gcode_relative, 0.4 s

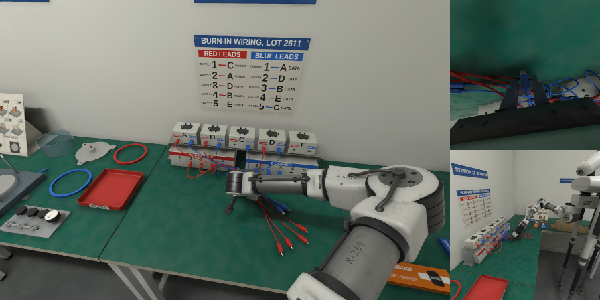R 774 -8 31, 56 -15 -82, 26 96 1, 26. Base. Head 7 39. Camera 255 11 656, 77 10 -63, 13 -99 0

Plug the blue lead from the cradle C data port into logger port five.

G91 G1 X0.0 Y0.0 Z0.0 A0.0 B0.0 C0.0 S0.0
